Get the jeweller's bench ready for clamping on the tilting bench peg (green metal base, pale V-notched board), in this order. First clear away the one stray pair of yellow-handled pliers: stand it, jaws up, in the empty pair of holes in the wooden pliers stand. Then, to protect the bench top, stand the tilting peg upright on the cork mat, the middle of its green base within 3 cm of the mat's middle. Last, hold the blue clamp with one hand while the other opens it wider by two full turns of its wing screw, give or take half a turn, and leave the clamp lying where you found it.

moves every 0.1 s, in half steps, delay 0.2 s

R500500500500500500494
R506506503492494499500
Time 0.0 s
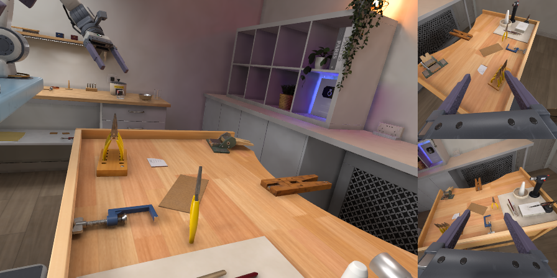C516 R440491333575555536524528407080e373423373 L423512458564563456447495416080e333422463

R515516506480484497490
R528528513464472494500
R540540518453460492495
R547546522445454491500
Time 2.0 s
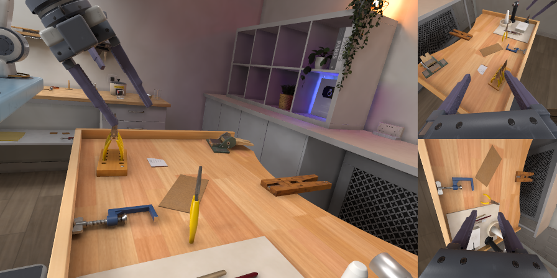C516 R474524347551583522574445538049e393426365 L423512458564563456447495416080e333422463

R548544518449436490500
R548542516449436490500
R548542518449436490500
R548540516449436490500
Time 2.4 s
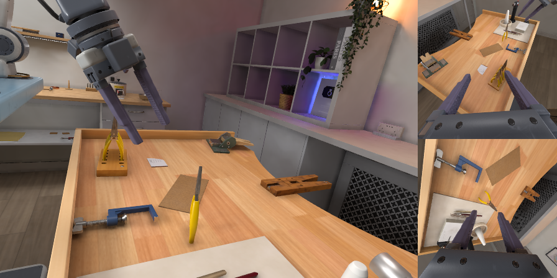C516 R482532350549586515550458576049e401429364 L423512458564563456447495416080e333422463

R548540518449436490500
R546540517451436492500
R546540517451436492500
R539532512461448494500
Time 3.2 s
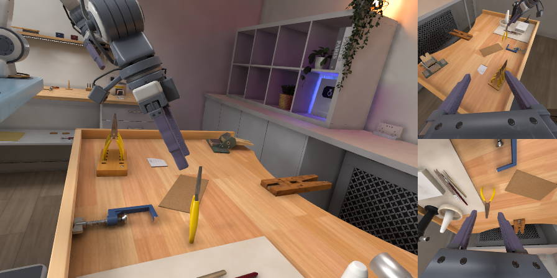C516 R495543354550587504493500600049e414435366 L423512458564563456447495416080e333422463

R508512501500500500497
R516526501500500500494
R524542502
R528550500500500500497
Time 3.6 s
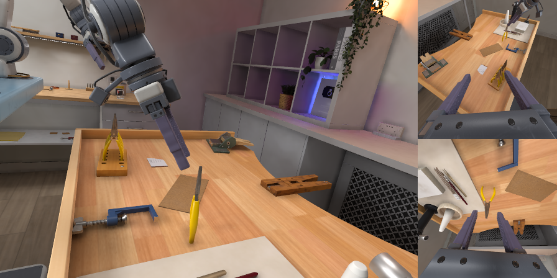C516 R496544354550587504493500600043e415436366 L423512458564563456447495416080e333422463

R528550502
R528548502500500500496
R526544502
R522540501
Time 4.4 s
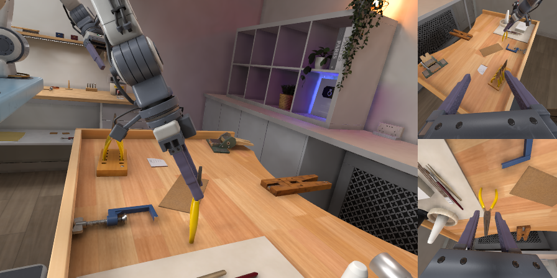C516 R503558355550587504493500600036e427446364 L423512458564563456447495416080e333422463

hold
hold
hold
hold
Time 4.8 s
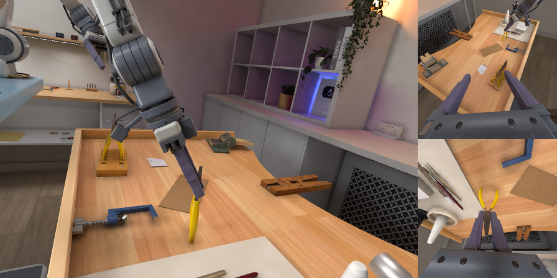C516 R503558355550587504493500600016e427446364 L423512458564563456447495416080e333422463

hold
R500484500
R498466502500498500500
R488446510500490502500
R476442523497478504500
R462456532497468508500
R453474539496460510500
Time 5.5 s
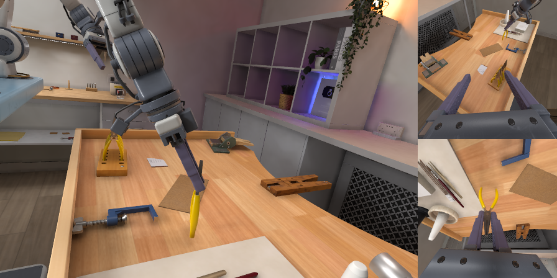C516 R503552356549587505490500599016e423442365 L423512458564563456447495416080e333422463

R448488544496454512500
R446496546496452512500
R446498546496450510500
R446500546498452510500
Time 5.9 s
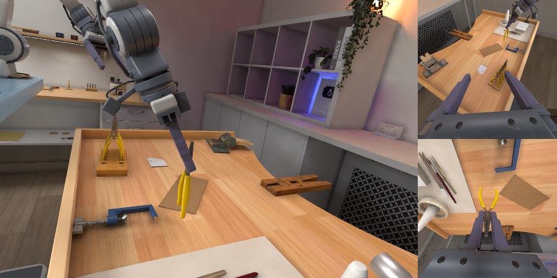C516 R495548362543589513468501595016e418438367 L423512458564563456447495416080e333422463

R446498546499452508500
R446498546501452506500
R444498546501450504500
R444498546503450505500
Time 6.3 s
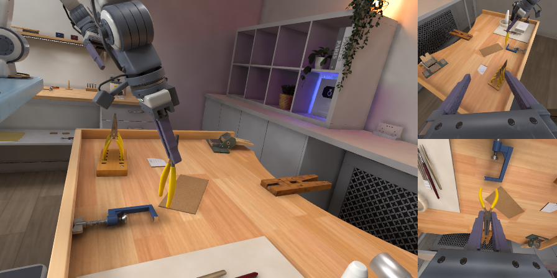C516 R486548370533592522443500582016e416436368 L423512458564563456447495416080e333422463

R446496546504450503500
R444498548506452503500
R444498546506452501500
R444498546506452501500
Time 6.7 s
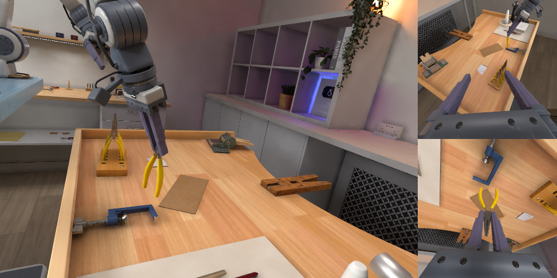C516 R477547377523592532422498563016e414435369 L423512458564563456447495416080e333422463

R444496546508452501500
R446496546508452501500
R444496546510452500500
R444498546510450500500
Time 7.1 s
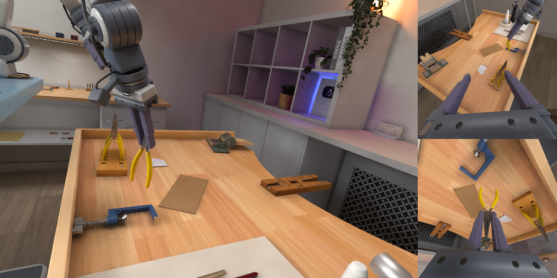C516 R468547385513591540408496539016e413434370 L423512458564563456447495416080e333422463

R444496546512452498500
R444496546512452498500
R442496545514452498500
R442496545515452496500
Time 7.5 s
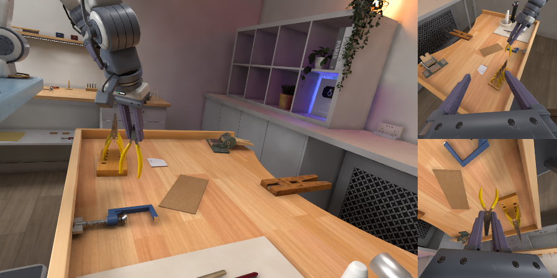C516 R459547392501588547401495512015e412434371 L423512458564563456447495416080e333422463

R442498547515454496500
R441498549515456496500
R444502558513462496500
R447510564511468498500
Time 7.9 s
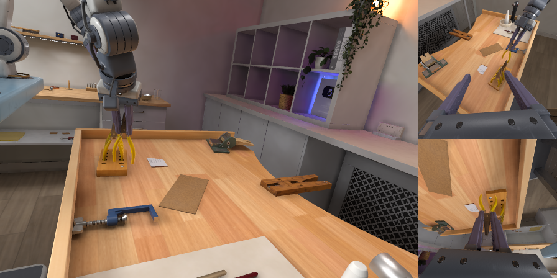C516 R450546400490584553401497485010e413434373 L423512458564563456447495416080e333422463

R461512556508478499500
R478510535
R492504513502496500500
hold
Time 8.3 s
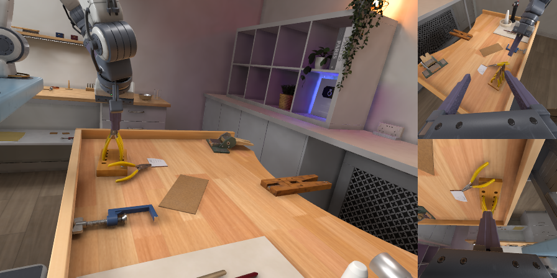C516 R442547410481581555405500468000e414434377 L423512458564563456447495416080e333422463

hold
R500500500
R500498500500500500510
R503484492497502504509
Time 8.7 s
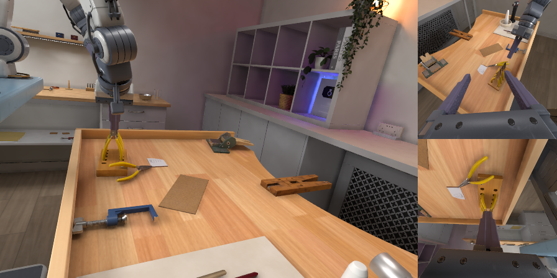C516 R441548411481581555406500467000e414434377 L423512458564563456447495416080e333422463

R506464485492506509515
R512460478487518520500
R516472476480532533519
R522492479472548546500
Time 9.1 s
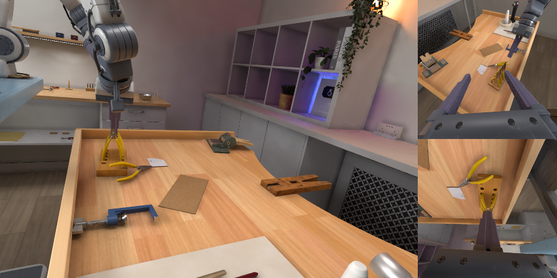C516 R442545409479582554405497469000e411433377 L423512458564563456447495416080e333422463

R523508481467558555504
R525516484462566559500
R523520485458570562503
R522522487452574561500
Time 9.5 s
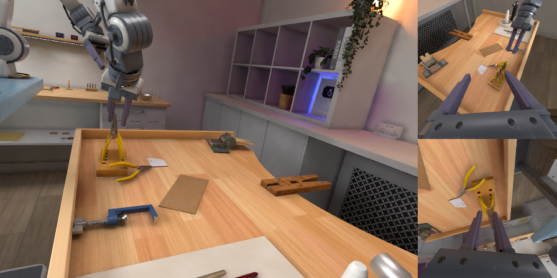C516 R445543406472583548405469497023e416435377 L423512458564563456447495416080e333422463

R520524489448574561503
R520524491444574558500
R517524493441574555500
R515522496437572551500
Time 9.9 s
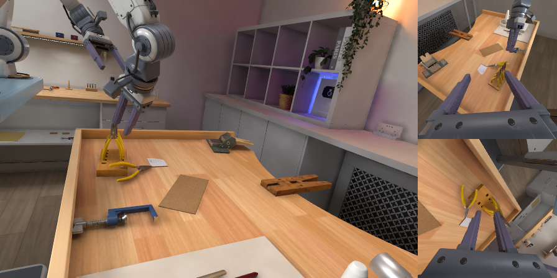C516 R449547404461583540429445544029e424441379 L423512458564563456447495416080e333422463

R512522498432572548500
R512520500430572544500
R510520502427572539500
R510518502426572533500
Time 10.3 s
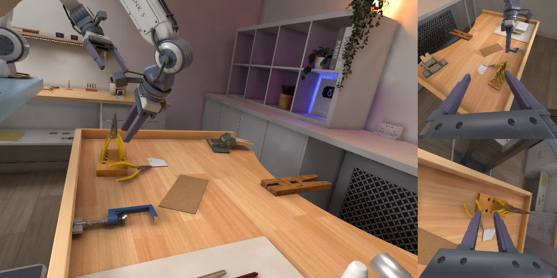C516 R451550403450582528471454584029e431448383 L423512458564563456447495416080e333422463

R510516504423570528500
R510514504421570524500
R509514506418570519500
R507512505417568515500
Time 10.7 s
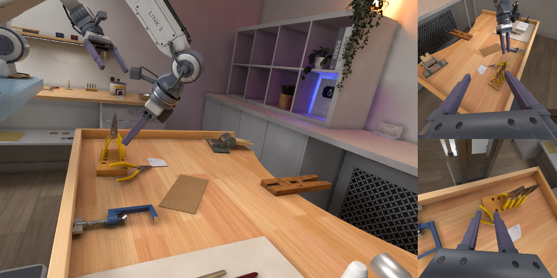C516 R453553403443581515515492599029e435454387 L423512458564563456447495416080e333422463

R507512507415568511500
R505514509416568507500
R504516511415568501500
R502518512415566497500
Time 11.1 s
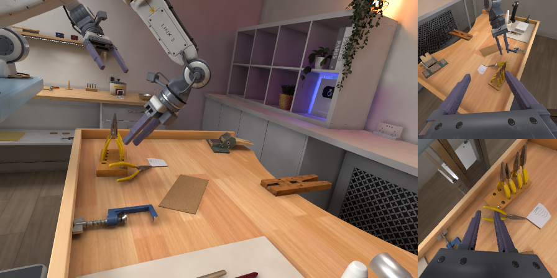C516 R454555404439579500549538578029e438459393 L423512458564563456447495416080e333422463

R502518514414564492500
R501522516413564488500
R499524518411562484500
R499526522412562480500
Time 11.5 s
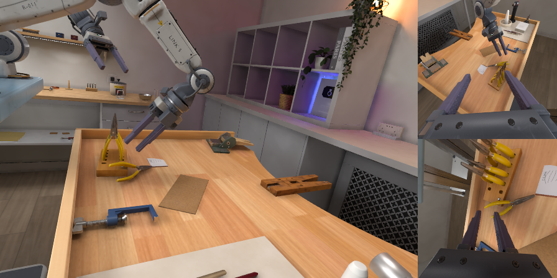C516 R455558406437576485571564530029e440465400 L423512458564563456447495416080e333422463

R497526522413560476500
R496528524413558474500
R495526521415556474500
R497520518434544479500
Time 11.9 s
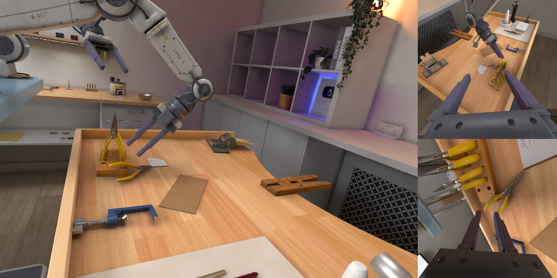C516 R454562410437572470578556472029e441472408 L423512458564563456447495416080e333422463

R498512510
hold
hold
hold
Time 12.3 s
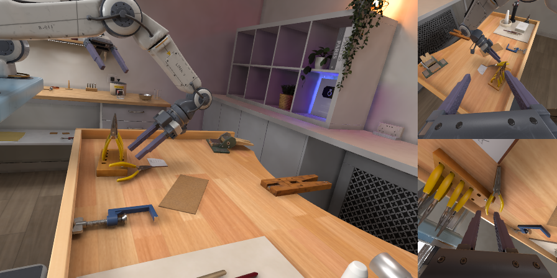C516 R454566412436566460572533439029e442479412 L423512458564563456447495416080e333422463

R485514492
R472526483
R465534478
R467534479500502500497
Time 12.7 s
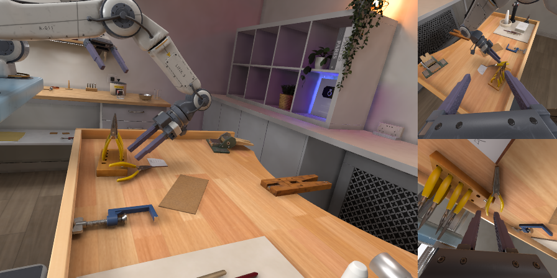C516 R452567411436566460572532438029e442478412 L423512458564563456447495416080e333422463

R471530481
R474526484
R483518489
hold
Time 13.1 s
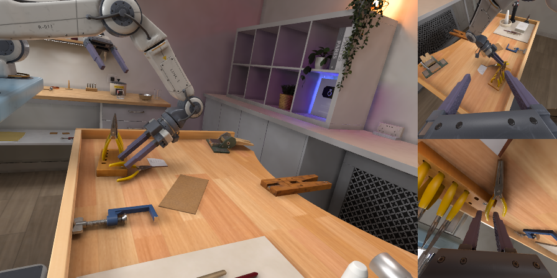C516 R447573408436566461571532438026e442477412 L423512458564563456447495416080e333422463

hold
R498500500500500500474
hold
hold
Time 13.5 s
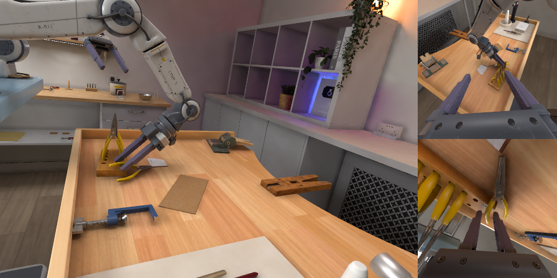C516 R446574407436566461571532438014e442477411 L423512458564563456447495416080e333422463

hold
R500498500
R500488500
R500476500
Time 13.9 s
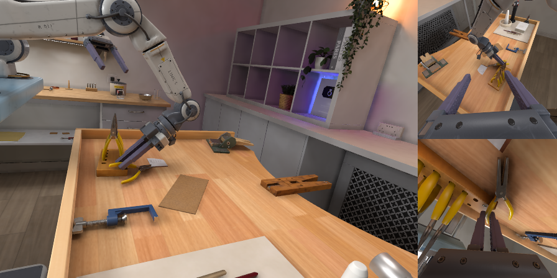C516 R446574407436566461571532438009e442477411 L423512458564563456447495416080e333422463

R500456500
R500446500
R500454500
hold
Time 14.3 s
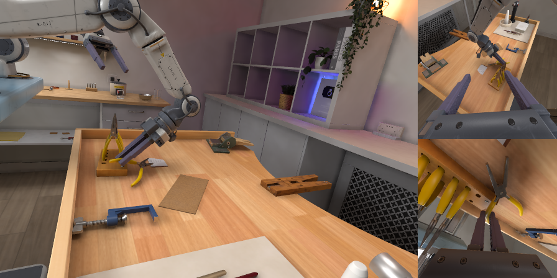C516 R446568407436566461571532438009e441473411 L423512458564563456447495416080e333422463

hold
hold
hold
hold
R500500498511496494500
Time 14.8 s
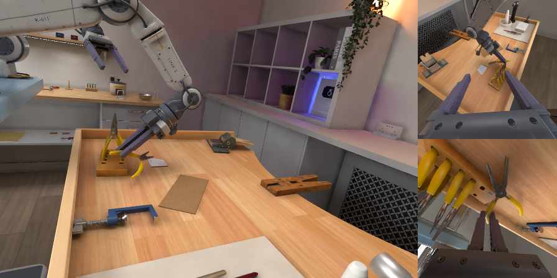C516 R446565407436566461571532438009e440471410 L423512458564563456447495416080e333422463

R501498494522492487500
R500496490538488480500
R500496486547486475500
R501494484553484472500
R500494486555484470500
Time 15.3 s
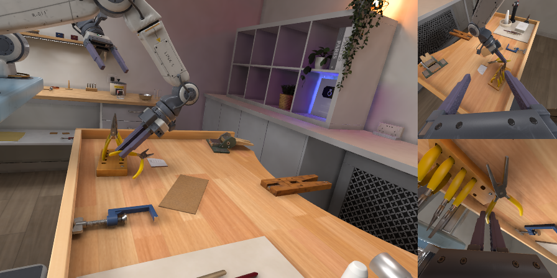C516 R446565406443575468576535446009e436461406 L423512458564563456447495416080e333422463

R500492488557482471500
R500492490559484471500
R500490490560484469500
R499490492558484469500
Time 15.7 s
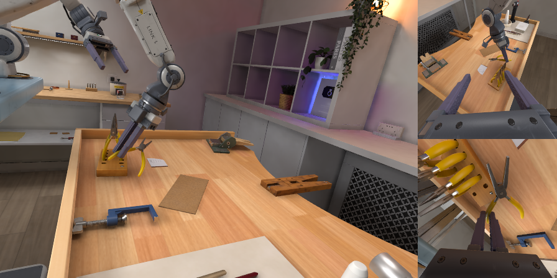C516 R446564404458590489586536465009e428448396 L423512458564563456447495416080e333422463

R499490494556484468500
R497492495553482470500
R495492495551482470500
R495492495551482472500
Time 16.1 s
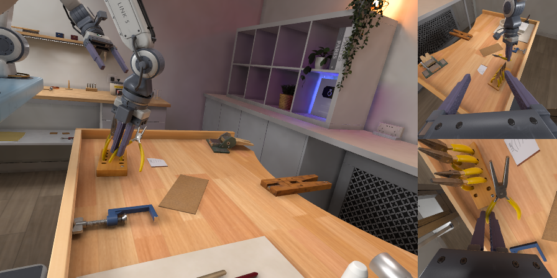C516 R446563403474595518594528484009e422440385 L423512458564563456447495416080e333422463

R494492499551482472500
R494494501553482472500
R491494505555482472500
R491494505555482470500
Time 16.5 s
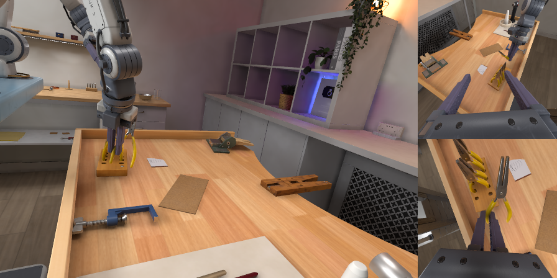C516 R445562402486589543599515500009e421439375 L423512458564563456447495416080e333422463

R491494507555482470500
R489494508555484470500
R484496512552486476500
R482498513550488482500
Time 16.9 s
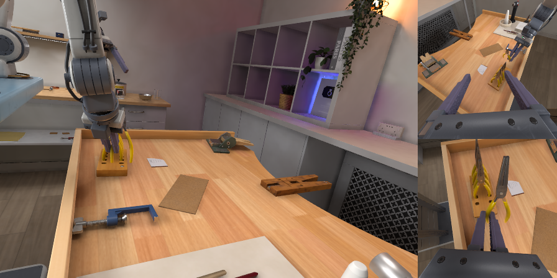C516 R443561403494574567599497512009e426445364 L423512458564563456447495416080e333422463

R476504521539492496500
R474508526531494509500
R473514530515496523500
R475516528503498531500
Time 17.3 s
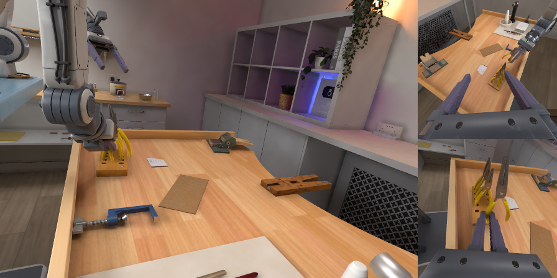C516 R440561406495554584598486515009e433455356 L423512458564563456447495416080e333422463

R477516527493498533500
R479516527489500533500
R481514531490500527500
R482514536493500517500
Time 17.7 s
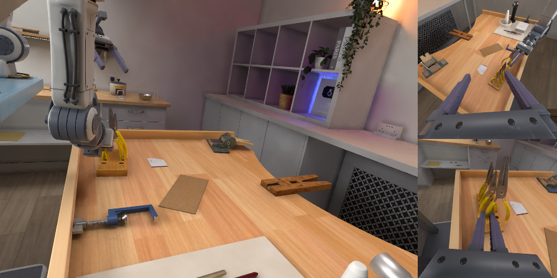C516 R436563410485550585599501516009e437459359 L423512458564563456447495416080e333422463

R488508526496500510500
R494504515
hold
hold
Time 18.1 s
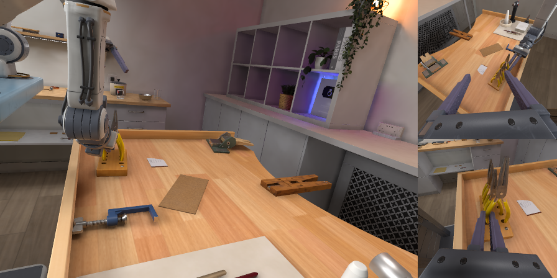C516 R433566416480552583598512516009e439460364 L423512458564563456447495416080e333422463

R500500500
hold
R500502500500496498500
R498504498500488498500
R498504498503482496500
R498504498502480498500
